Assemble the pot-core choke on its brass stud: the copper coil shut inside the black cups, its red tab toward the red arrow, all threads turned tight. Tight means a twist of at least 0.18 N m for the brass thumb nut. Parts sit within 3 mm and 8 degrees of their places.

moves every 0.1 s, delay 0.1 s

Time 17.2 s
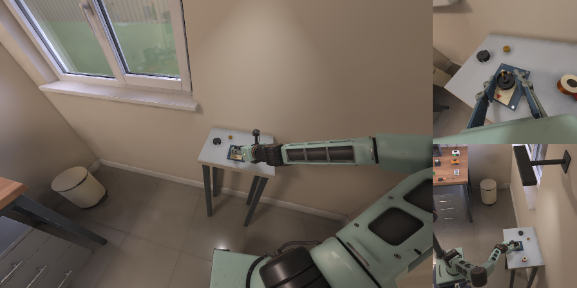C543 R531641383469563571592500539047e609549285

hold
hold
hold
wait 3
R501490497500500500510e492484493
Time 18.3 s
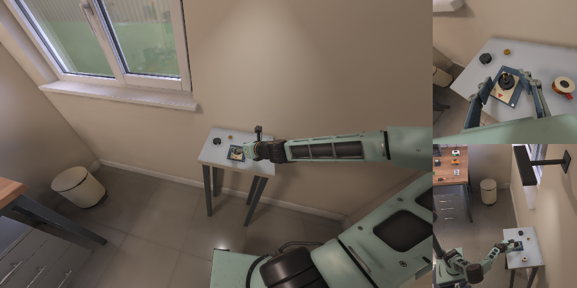C543 R533633381469563571592500540070e604540278

R539494500498499500500
R546502503
R546504504499499499500
R546505503499499499500
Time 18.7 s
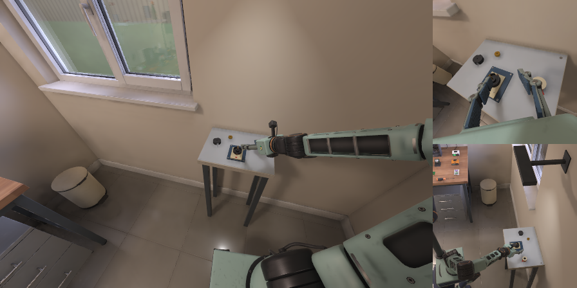C543 R547629381468565570591501541070e600532268

R543505503499499499500
R536504502
R525502502499500499500
R512501501
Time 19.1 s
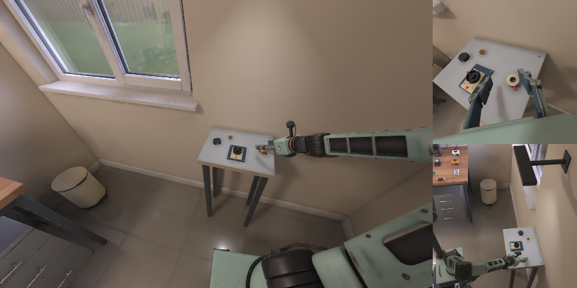C543 R565631382468566568590500543070e600531266

R503501501
hold
R500500500
R499501500500500500487
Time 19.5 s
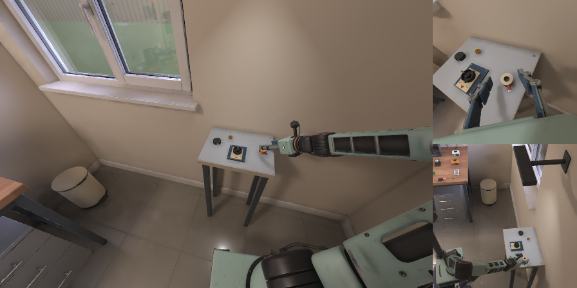C543 R569632382468566568591500542070e599530266

R498507504
R497513508500499500500
R497516509
R497516507
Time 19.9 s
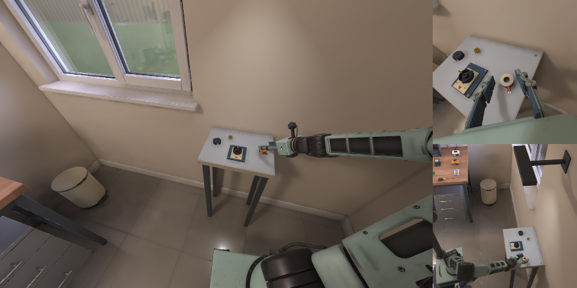C543 R568635385468566567590500543057e601533269

R497514505
R498511504
R499506502
hold
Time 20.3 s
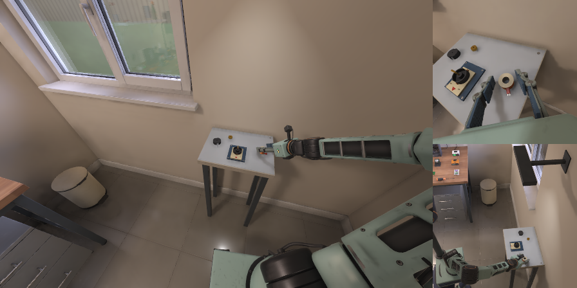C543 R566641387468566568590500543057e605538273

hold
hold
R500500500500500500476
hold
hold
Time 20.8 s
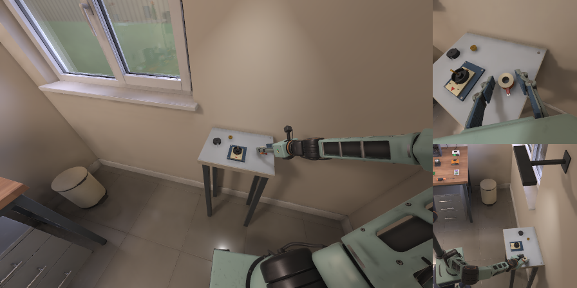C543 R566641387468566568590500543054e606539273

hold
hold
hold
R500500500500500500492
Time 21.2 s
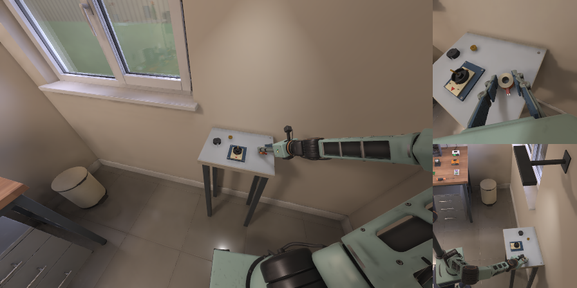C543 R566641387468566568590500543039e606539273

hold
hold
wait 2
R501487500500503500500
R500472500500506500500
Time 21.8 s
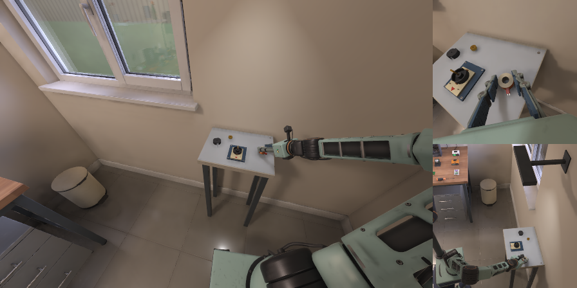C543 R566641387468566568590500543039e606539273

R496461500500511500500
R490461500500516500500
R478470499500518500500
R465483497501518500500e478485503
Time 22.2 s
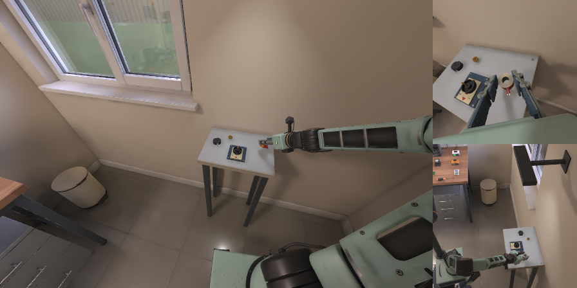C543 R565627387479566572596500528039e594526268

R456494497501518500500e483493516
R452499497501518500500
R451501496500518500500
R453501496500517501500
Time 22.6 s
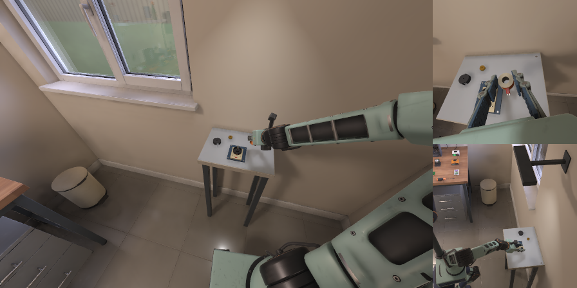C543 R547623385499566575600500501039e585522275

R461500496500514500500
R473500498500510500500e476501524
R486500499500505501500
hold
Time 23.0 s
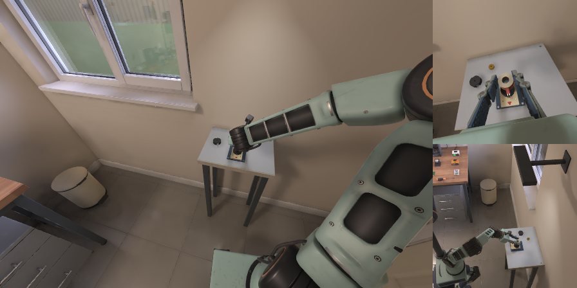C543 R531623384515566574598500480039e573521288

R501500500500500500500
hold
hold
hold
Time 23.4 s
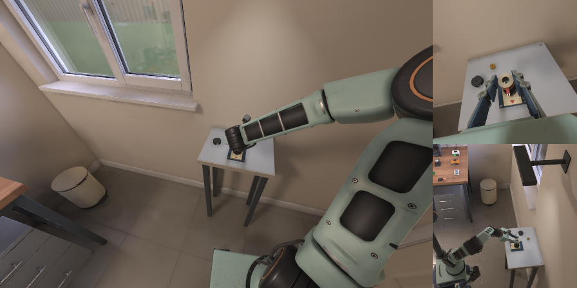C543 R530623384516566573598500479039e572521289

R500502500
R500504499500501500500
R501506499
R500505500
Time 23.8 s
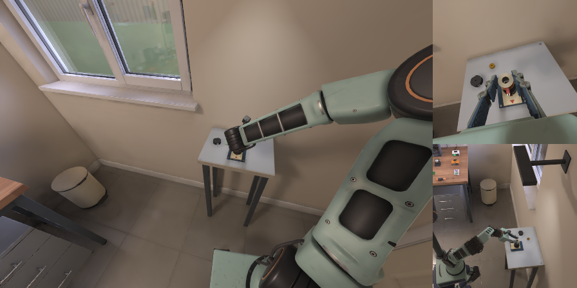C543 R530624383517566573597500478039e572522290

R500505500
R500505500
R500506500
R500506500
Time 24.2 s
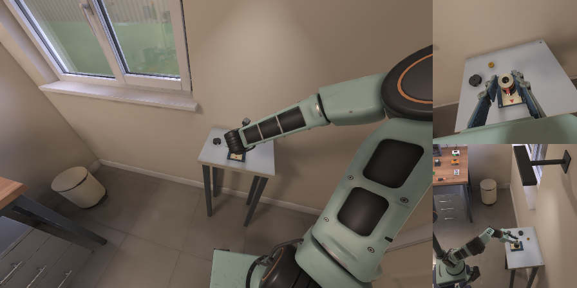C543 R530627383517566573597500478039e573523292

R500505500
R500505500
R500505500
R500505500
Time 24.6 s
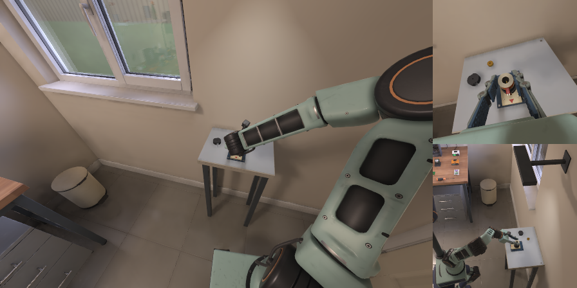C543 R530629383517566573598500478039e573525295

R500505499
R500506499
R500506500
R500505500
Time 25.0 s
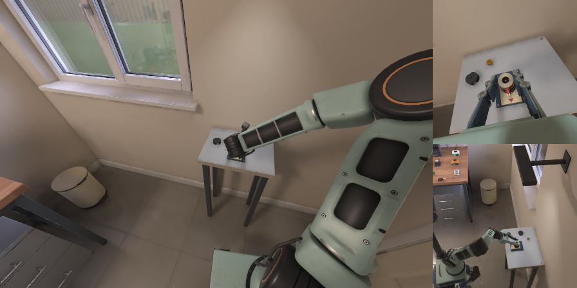C543 R530632383517566573597500478039e574527297

R500505500
R500504500
R500504500
R500504500
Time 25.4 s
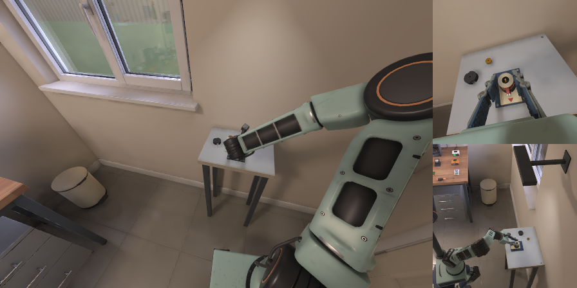C543 R530634383517566573597500478039e575529299

R500505500
R500506500
R500505500
R500505500
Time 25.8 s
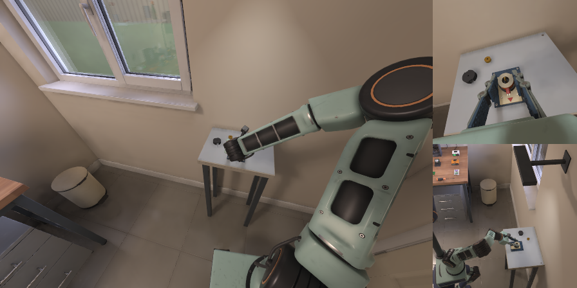C543 R530636383517566573598500478039e575530300

hold
hold
R500501499500500500513
hold
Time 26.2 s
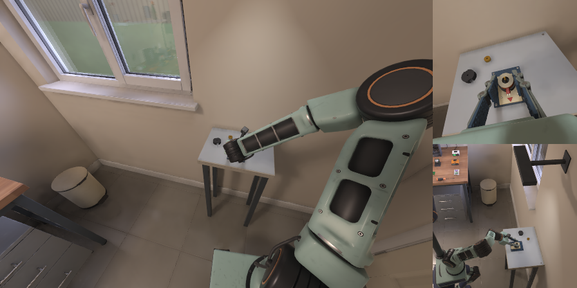C543 R530637383517566573598500478039e576531302

hold
hold
hold
hold
R499490497500498500518e497489487
